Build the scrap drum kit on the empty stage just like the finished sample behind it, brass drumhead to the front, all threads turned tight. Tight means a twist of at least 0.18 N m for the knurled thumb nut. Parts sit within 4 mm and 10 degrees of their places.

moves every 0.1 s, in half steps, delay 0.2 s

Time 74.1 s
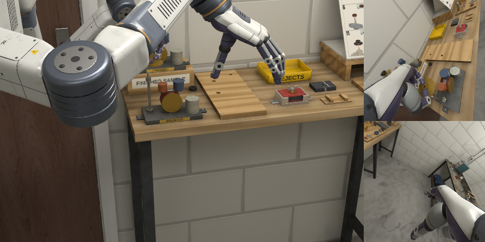C527 R529600500500600500600500492096t515488623i521606624m504606625r487607622l472604602e464575432 L473644627500600500448501414004t518467607i518441608m507455565r490458557l478459552e394647607

hold
hold
hold
hold
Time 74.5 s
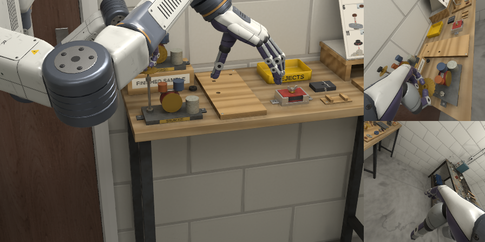C527 R529600500500600500600500492096t515488623i521606624m504606625r487607622l472604602e464575432 L471649625500600500447500415004t518467607i518441608m507455565r490458557l478459552e389647605

L498502501
L499506503
L499510503
L500512500
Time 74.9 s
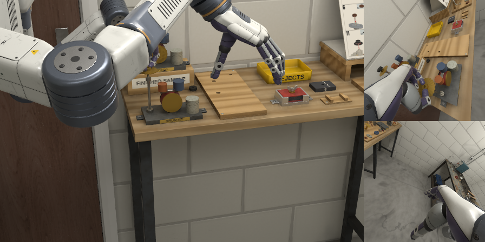C527 R529600500500600500600500492096t515488623i521606624m504606625r487607622l472604602e464575432 L471649625500600500447500415004t518467607i518441608m507455565r490458557l478459552e389647605

hold
hold
hold
L500506500
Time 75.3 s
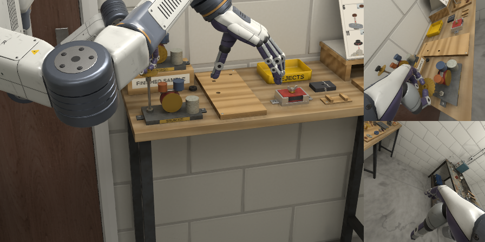C527 R529600500500600500600500492096t515488623i521606624m504606625r487607622l472604602e464575432 L471651626500600500447500415004t518467607i518441608m507455565r490458557l478459552e387647605

L500512500
L500516500
L500516500e488498504
hold
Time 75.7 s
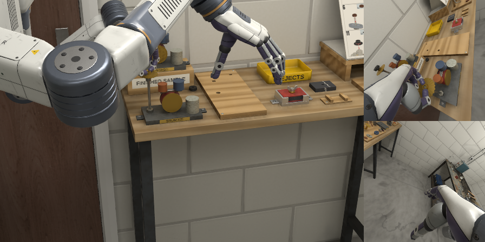C527 R529600500500600500600500492096t515488623i521606624m504606625r487607622l472604602e464575432 L471652626500600500447500415004t518467607i518441608m507455565r490458557l478459552e387647604

hold
L500500500
hold
hold
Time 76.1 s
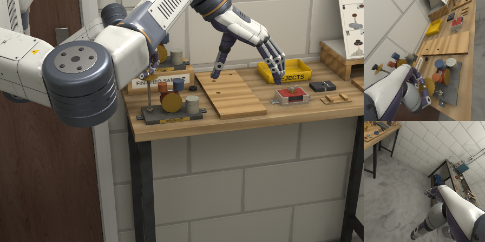C527 R529600500500600500600500492096t515488623i521606624m504606625r487607622l472604602e464575432 L471654626500600500447500415004t518467607i518441608m507455565r490458557l478459552e385646605

Lt500499500i500503499
Lt500501500i500501500
Lt500502500i500498500
Lt500504501i500496500
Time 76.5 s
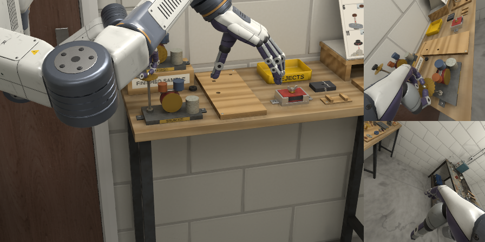C527 R529600500500600500600500492096t515488623i521606624m504606625r487607622l472604602e464575432 L471654626500600500447500415005t518468607i518441608m507455565r490458557l478459552e385646605

Lt500507499i499491499m500501502r500500502l500500502
Lm500501505r500502503
Lt499503499m500500506r500501506l501502505
Li500499500m500500506
L500494500t500499500m500500505r500500504l500500503
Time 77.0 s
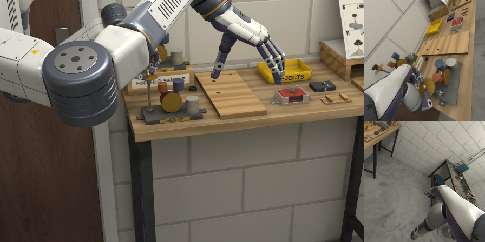C527 R529600500500600500600500492096t515488623i521606624m504606625r487607622l472604602e464575432 L471654626500600500447500415013t518473607i518434608m507456566r490458558l478459553e385646605

L500486500l500500502
L500470500r500500502l500500502
L500454500r500500502
L500448500
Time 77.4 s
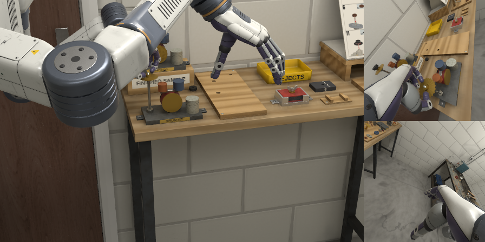C527 R529600500500600500600500492096t515488623i521606624m504606625r487607622l472604602e464575432 L471653626500600500447500415016t517475606i517432608m507456573r490460564l478460558e386646605

L500458500
L500476500
L500490500
hold
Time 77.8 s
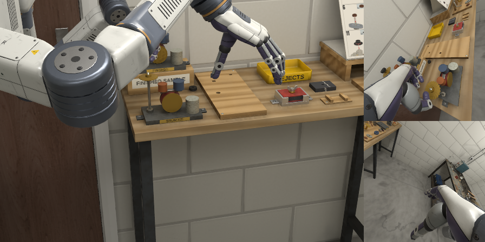C527 R529600500500600500600500492096t515488623i521606624m504606625r487607622l472604602e464575432 L471644626500600500447500415015t517474606i517432608m507456574r490460566l479461559e392646607

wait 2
Lt500501501i500499502m500500501
Lt501506509i499491511m499499512
Lt502519517i501477517m498490532
Lt499531516i503468514m499461547
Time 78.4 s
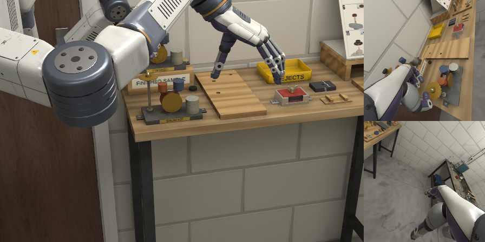C527 R529600500500600500600500492096t515488623i521606624m504606625r487607622l472604602e464575432 L471643626500600500447500415015t517474606i517432608m507456574r490460566l479461559e393646607

Lt498531508i506474505m501441538
Lt498519501i506487500m502454519
Lt498508499i504496499m502471503
Lt499503499m500489499
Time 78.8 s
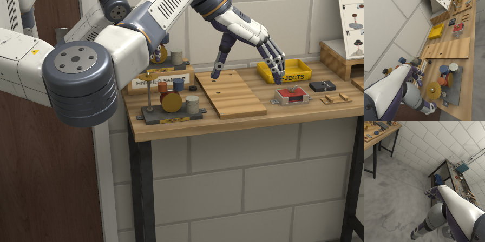C527 R529600500500600500600500492096t515488623i521606624m504606625r487607622l472604602e464575432 L471643626500600500447500415064t518498624i519402626m504436616r490460566l479461559e393646607

hold
Le497496509
Lm500499500e491486540
Le485472573
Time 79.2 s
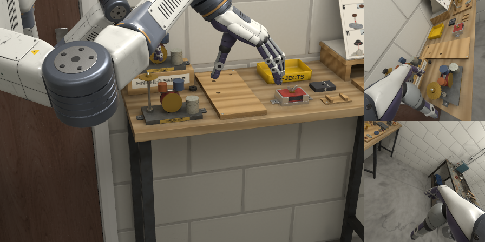C527 R529600500500600500600500492096t515488623i521606624m504606625r487607622l472604602e464575432 L471643626500600500447500415096t516512623i524395624m506395625r490460566l479461559e393646607

Le485460591
Le488452591
Le491446589
Le494442587
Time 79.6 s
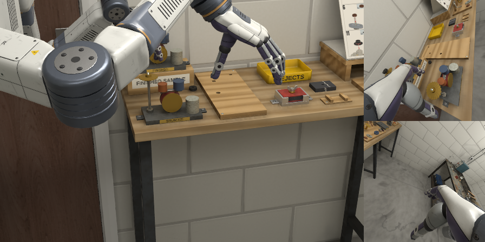C527 R529600500500600500600500492096t515488623i521606624m504606625r487607622l472604602e464575432 L471643626500600500447500415096t515512623i524394624m506394625r490460566l479461559e391642619

Le499438583
Le502432581
Le506426576
Le511422573
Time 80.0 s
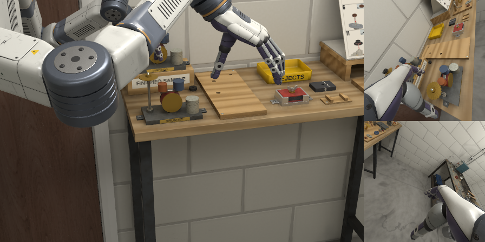C527 R529600500500600500600500492096t515488623i521606624m504606625r487607622l472604602e464575432 L471643626500600500447500415096t515512623i524394624m506394625r490460566l479461559e390630637

Le515418567
Le519414562
Le524410556
Le528406551
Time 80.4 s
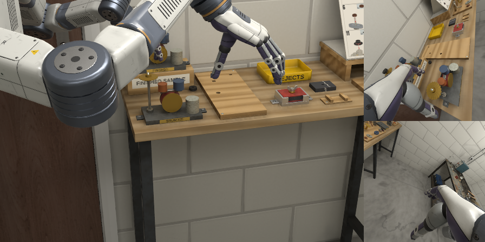C527 R529600500500600500600500492096t515488623i521606624m504606625r487607622l472604602e464575432 L471643626500600500447500415096t515512623i524394624m506394625r490460566l479461559e391615651

Le530408543
Le521436527
hold
hold
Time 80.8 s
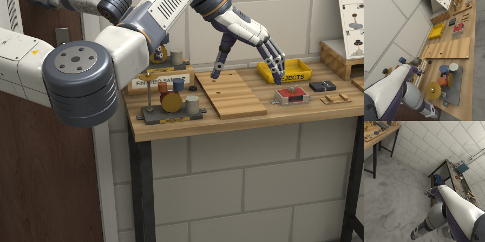C527 R529600500500600500600500492096t515488623i521606624m504606625r487607622l472604602e464575432 L471643626500600500447500415096t515512623i524394624m506394625r490460566l479461559e397597661

hold
hold
hold
hold
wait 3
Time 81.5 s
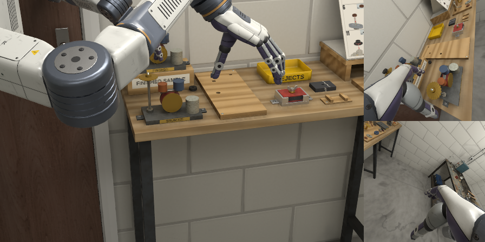C527 R529600500500600500600500492096t515488623i521606624m504606625r487607622l472604602e464575432 L471643626500600500447500415096t515512623i524394624m506394625r490460566l479461559e398594663

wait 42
L500500500500516500500t500490501i500505501m500507500
L502500499500536500500t500483501i500512501m500513500e460480506
L499502498500562500500t499484501i500513500m500513500e421504491
L498500501500582500500t499486500i500511500m500513500
L498500504502596499500t500486500i500511500m500512500
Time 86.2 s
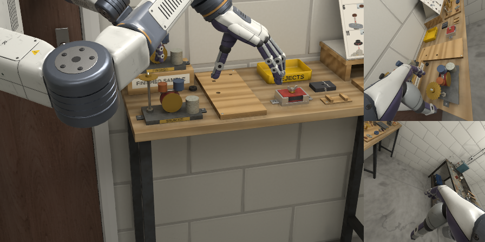C527 R529600500500600500600500492096t515488623i521606624m504606625r487607622l472604602e464575432 L471643625500600500438500422088t516503624i523400626m506400625r490460566l479461559e395591663

L498498504501602497500t500486500i500513500m500512500
L499500503499602498500t500487500i500512500m500512500
L501498502499598498500t500497500i500512500m500512500
L503498501499590498500t500498500i500505500m500505500
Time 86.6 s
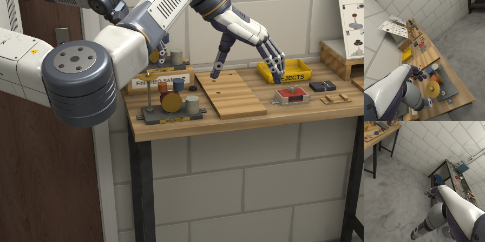C527 R529599500500600500600500492096t515488623i521606624m504606625r487607622l472604602e464575432 L470643625499600500402499480051t515484624i523418625m506418625r490460566l479461559e375592660

L504498502499584498500t500499500i500505500m500505500e502486506
L502500503499582498500e512528496
L501500502499588498500t500499500m500501500e525560490
L500500500499596498500t500498500i500501500m500501500e547558494
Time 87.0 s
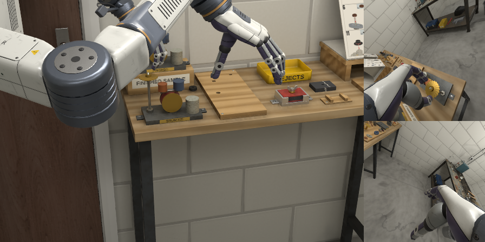C527 R529600500500600500600500492096t515488623i521606624m504606625r487607622l472604602e464575432 L471643626499600501408499540038t515480624i524427625m506427625r490460566l479461559e372584662

L501500497497602499500t500494499i500503499m500503499r500500499
L502500499500602500500t500499500i500501500m500501500r499500500
L507500507500574500500t500495500i500503500m500502500r500500499
L514500520500542500500t500502501i500499501m500499501r500500501
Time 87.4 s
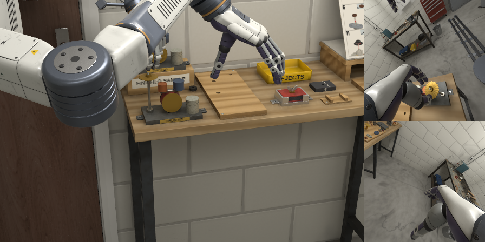C527 R529600500500600500600500492096t515488623i521606624m504606625r487607622l472604602e464575432 L471643626500600500451500587032t515476624i523430625m506429625r490460566l479461559e380593661

L524500539501526502500i500499500
L536500555501528502500
L545500566500532500500t500501500e589402516
L548500569500534500500e611358506
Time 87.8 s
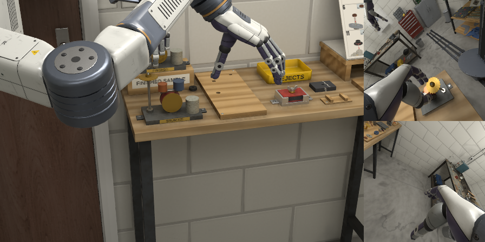C527 R529600500500600500600500492096t515488623i521606624m504606625r487607622l472604602e464575432 L474643631500600500481500598033t515477625i524429625m506429625r490460566l478461559e392586665

L547500572501534502500e630350488
L549498571502534499500e629388469
L543500555500530500500
L533498538499522498500
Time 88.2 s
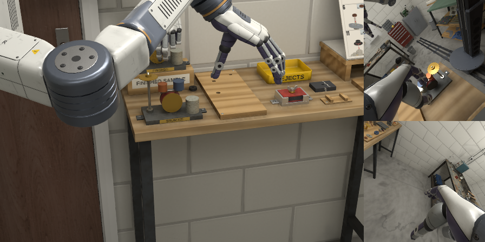C527 R529600500500600500600500492096t515488623i521606624m504606625r487607622l472604602e464575432 L482643643499600500501500600034t515477625i524429625m506429626r490460567l478461559e413562666

L518500522500514500500
L507500510
hold
hold
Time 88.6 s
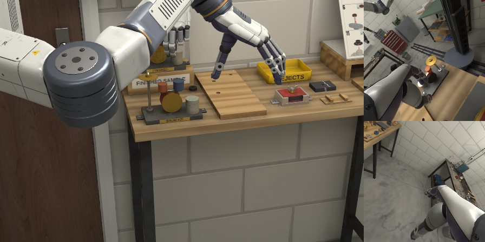C527 R529600500500600500600500492096t515488623i521606624m504606625r487607622l472604602e464575432 L489643652500600500518500598034t515477625i524429625m506429626r490460567l478461559e429554661

L500500500
B500500499
B500500491
B500500475
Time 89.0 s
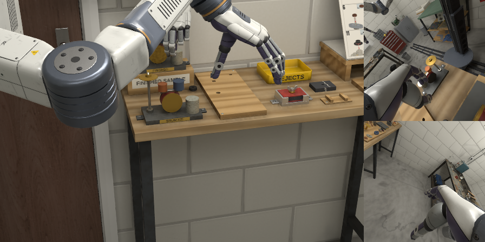C527 R529600500500600500600500492096t515488623i521606624m504606625r487607622l472604602e464575432 L489642652500600500518500598034t515477625i524429625m506429626r490460567l478461559e430554660

B500500458
B500500445
B500500438
B500500437
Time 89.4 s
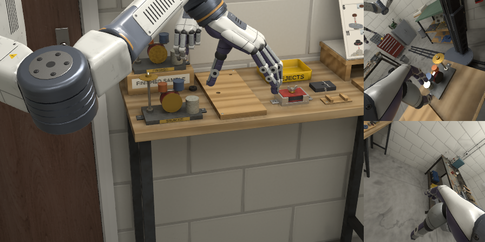C527 R526599486500600500599500483096t515488623i521606624m504606625r487607622l472604602e457575426 L500643642500600500527500596034t515477625i524429625m506429626r490460567l478461559e439554656

B500500442
B500500451
B500500465
B500500483
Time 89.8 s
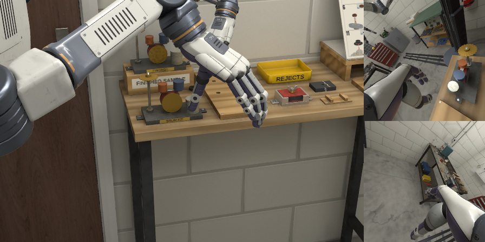C527 R516600458500600500594500465096t515488623i521606624m504606625r487607622l472604602e437575413 L519642616499600500544500590034t515477625i524429625m506429626r490460567l478461559e462554642

B496505496
B489515501
B480528500
B473538500
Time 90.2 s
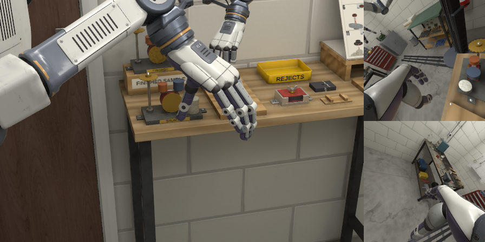C527 R512600453500600501592500461096t515488623i521606624m504606625r487607622l472604602e429575410 L523642610499600501548500588034t515477625i524429625m506429626r490460567l478461559e469554637

B469543499
B469542499
B474536499
B482526499
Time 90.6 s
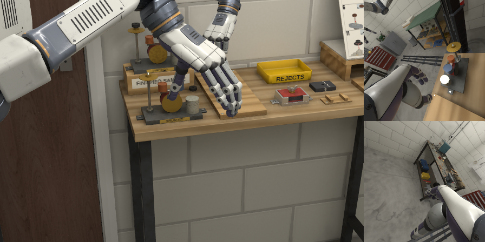C527 R508600471500600500592500461096t515488623i521606624m504606625r487607622l472604602e425575428 L519643628500600500548500588034t515477625i524429625m506429626r490460567l478461559e465554655

B491512499
hold
hold
hold
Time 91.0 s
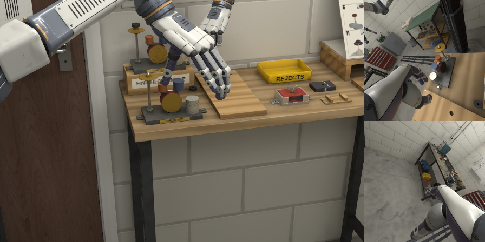C527 R504599487500600499592500461096t515488623i521606624m504606625r487607622l472604602e421575442 L515643643500600499549501587034t515477625i524429625m506429626r490460567l478461559e462554669

hold
hold
hold
hold
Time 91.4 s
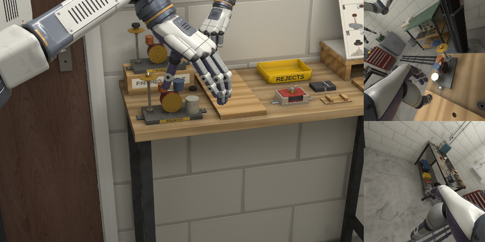C527 R505600484500600500592500461096t515488623i521606624m504606625r487607622l472604602e421575441 L516642641500600500549500587034t515477625i524429625m506429626r490460567l478461559e462554668

hold
hold
hold
L496502512
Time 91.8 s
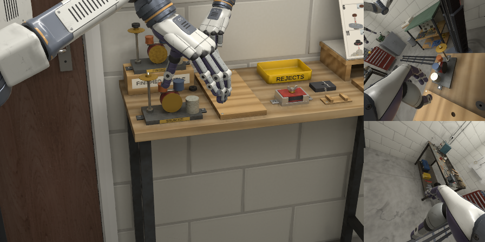C527 R505600484500600500592500461096t515488623i521606624m504606625r487607622l472604602e421575441 L516642641500600500549500587034t515477625i524429625m506429626r490460567l478461559e462554668

L490506524
L482510544
L476514560
L470516576
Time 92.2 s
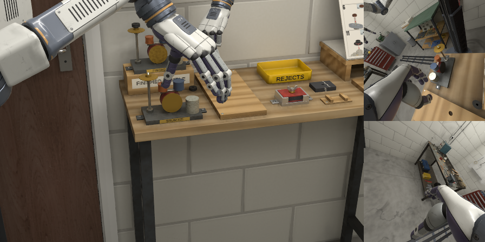C527 R505600485500600500592500461096t515488623i521606624m504606625r487607622l472604602e421575441 L514643645500600500549500587034t515477625i524429625m506429626r490460567l478461559e461555669

L466518584
L467518583
L471518574
L479512554
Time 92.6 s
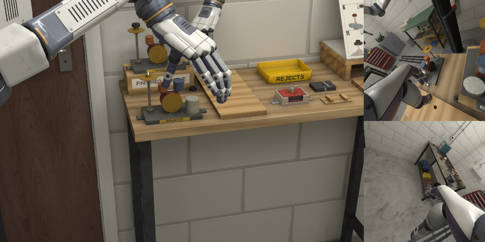C527 R505600484500600500592500461096t515488623i521606624m504606625r487607622l472604602e421575441 L508646660500600500549500587034t515477625i524429625m506429626r490460567l478461559e455559675

L485508535
hold
L499502506
hold
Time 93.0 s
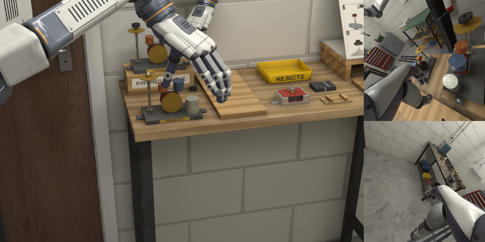C527 R505600484500600500592500461096t515488623i521606624m504606625r487607622l472604602e421575441 L504649669500600500549500587034t515477625i524429625m506429626r490460567l478461559e451562678

L500500500
hold
hold
R500504500 L500504500
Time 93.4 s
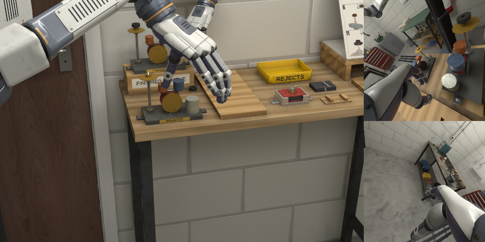C527 R505600484500600500592500461096t515488623i521606624m504606625r487607622l472604602e421575441 L504649670500600500549500587034t515477625i524429625m506429626r490460567l478461559e451562678

R500516500e500516500 L500516500e500514500
R500532500e500532500 L500532500e500530500
R500548500e500546500 L500548500e503542498
R500558500e499552498 L503558501e508544494
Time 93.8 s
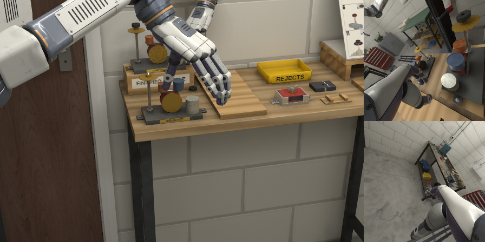C527 R504602484500600500592500461096t515488623i521606624m504606625r487607622l472604602e421576441 L504651670500600500549500587034t515477625i524429625m506429626r490460567l478461559e451563678

R500556500e499552498 L503556501e505548497
R502552499e500550500 L500552500e502550499
R500548500e500548500 L500548500e498548501
R500544500e500546500 L500544500e500546500
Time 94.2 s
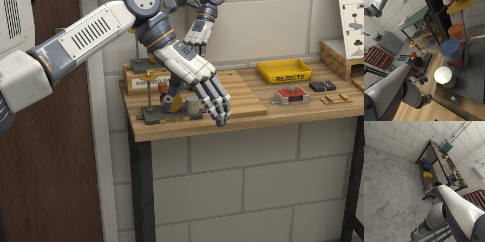C527 R505613484500600500592500461096t515488623i521606624m504606625r487607622l472604602e421586441 L504662670500600500549500587034t515477625i524429625m506429626r490460567l478461559e452572677

R500540500e500544500 L500540500e497546502
R500532500e503538501 L500532500e490546507
R500518500e503524501 L500518500e491532508
hold
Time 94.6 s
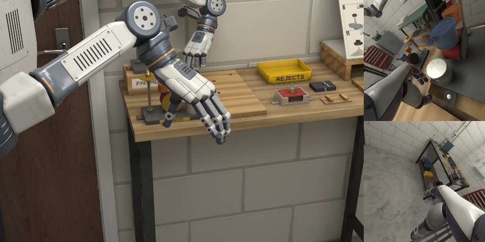C527 R505620484500600500592500461096t515488623i521606624m504606625r487607622l472604602e421595441 L504669670500600500549500587034t515477625i524429625m506429626r490460567l478461559e452581677

hold
hold
hold
hold
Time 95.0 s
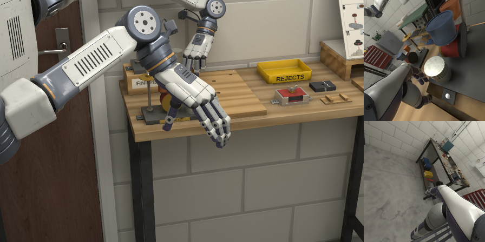C527 R505622484500600500592500461096t515488623i521606624m504606625r487607622l472604602e421598441 L504672670500600500549500587034t515477625i524429625m506429626r490460567l478461559e451585678

L500510500
L500518500
L501526502
L501526502
L501526502
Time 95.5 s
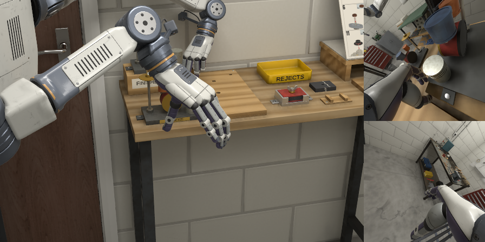C527 R505623484500600500592500461096t515488623i521606624m504606625r487607622l472604602e421598441 L504673670500600500549500587034t515477625i524429625m506429626r490460567l478461559e452585677

L500526500
L499524498e525498483
L500520500e526488477
Le520490484
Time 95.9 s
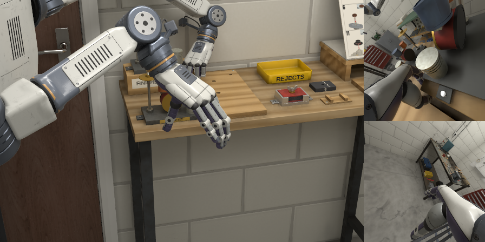C527 R505623484500600500592500461096t515488623i521606624m504606625r487607622l472604602e421598441 L504679670499600500549500587034t515477625i524429625m506429626r490460567l478461559e456585674

L500504500
hold
hold
hold
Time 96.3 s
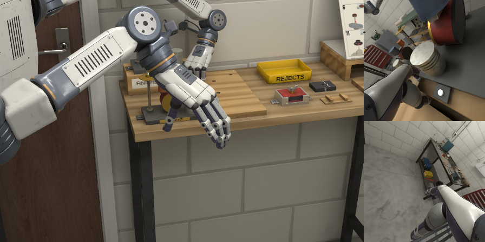C527 R505623484500600500592500461096t515488623i521606624m504606625r487607622l472604602e421598441 L504681670500600500549500587034t515477625i524429625m506429626r490460567l478461559e460584671

L499500503t500494500i500505500m500505500
hold
L499500503t500494500m500506500
Lt500499500i500505500m500506500
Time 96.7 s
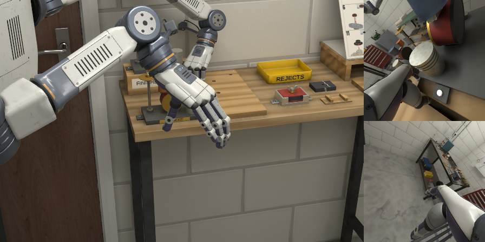C527 R505623484500600500592500461096t515488623i521606624m504606625r487607622l472604602e421598441 L504681670500600500549500587032t515477625i524430625m506429626r490460567l478461559e460584671

L498500501i500505500m500506500
Li500505500m500506500
Li500503500m500501499
Lt501491498i500502499m500503498r500500499
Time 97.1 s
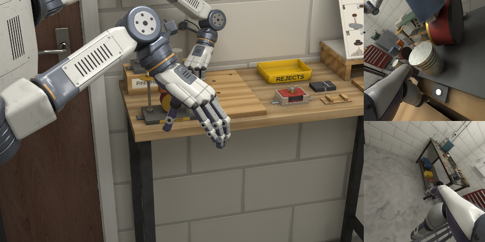C527 R505623484500600500592500461096t515488623i521606624m504606625r487607622l472604602e421598441 L504681670500600500549500587022t514474625i524436625m506437626r490460567l478461559e460584671

Lt502484496i499504498m500505497r500500497l500500498
Lt502482495i499506498m500507497l501500497
L500498500t502487497i499505499m500506498r500500497
L501492497r500500497l501499498
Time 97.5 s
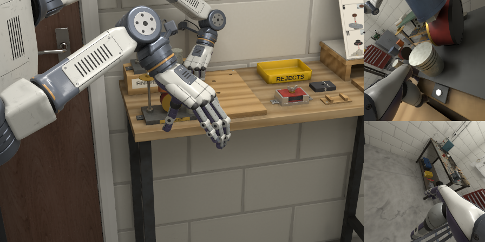C527 R505623484500600500592500461096t515488623i521606624m504606625r487607622l472604602e421598441 L504681670500600500549500587019t514472624i524438625m506438625r490460566l478461559e460584672

L502484496i499505498r500500497l501500498
L506470491r500500497l500500498
L509458484e474492518
L514454471r500500497l500500498
